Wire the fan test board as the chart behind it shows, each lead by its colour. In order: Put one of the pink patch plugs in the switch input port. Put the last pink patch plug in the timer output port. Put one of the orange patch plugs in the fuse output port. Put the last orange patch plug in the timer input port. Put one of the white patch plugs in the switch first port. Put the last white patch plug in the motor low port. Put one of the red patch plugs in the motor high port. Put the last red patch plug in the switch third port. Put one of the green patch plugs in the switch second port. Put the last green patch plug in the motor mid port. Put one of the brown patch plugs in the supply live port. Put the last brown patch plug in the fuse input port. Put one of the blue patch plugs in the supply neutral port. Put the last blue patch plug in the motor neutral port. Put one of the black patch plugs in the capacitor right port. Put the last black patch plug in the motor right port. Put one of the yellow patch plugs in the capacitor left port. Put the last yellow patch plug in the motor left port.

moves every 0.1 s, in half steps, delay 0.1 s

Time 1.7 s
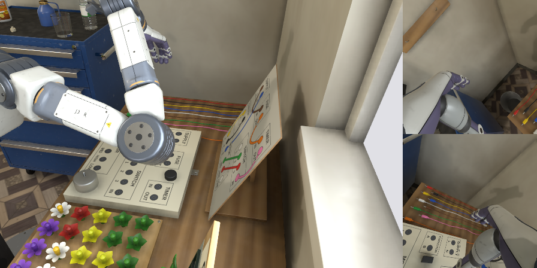C537 R463593456500600500542500591096t515488623i521606624m504606625r487607622l472604602e475595372 L431555541500600500458500409096t515512623i521394624m504394625r487393622l472396602e345540509

hold
B500500498
B501500493
B502501486
B503501478
B504501470
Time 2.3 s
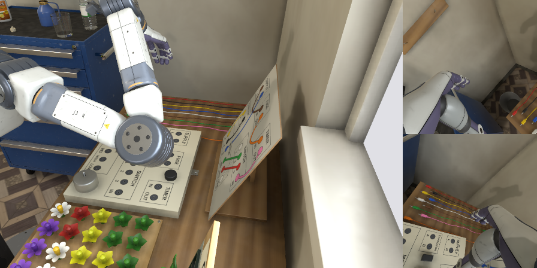C537 R464593454500600500544500590096t515488623i521606624m504606625r487607622l472604602e474595370 L434555539500600500456500410096t515512623i521394624m504394625r487393622l472396602e347540510

B505502463
B506502457
B508502451
B509503444
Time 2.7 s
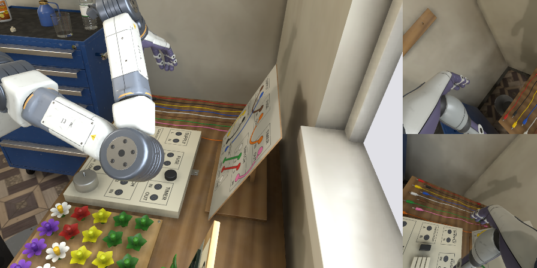C537 R467593443500600500553500585096t515488623i521606624m504606625r487607622l472604602e469595359 L446555531500600500447500415096t515512623i521394624m504394625r487393622l472396602e357540510

B509505439
B509506434
B511506429
B512506425
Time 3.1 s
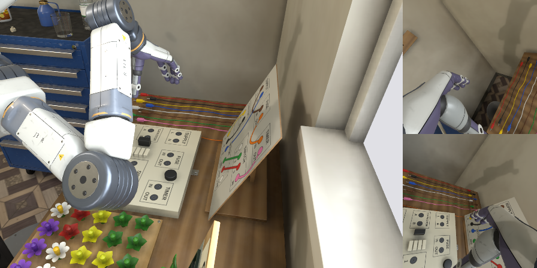C537 R471593425500600500567500574096t515488623i521606624m504606625r487607622l472604602e457596341 L465555515500600500433500426096t515512623i521394624m504394625r487393622l472396602e373540510

B512508420
B511510418
B511511416
B511511415
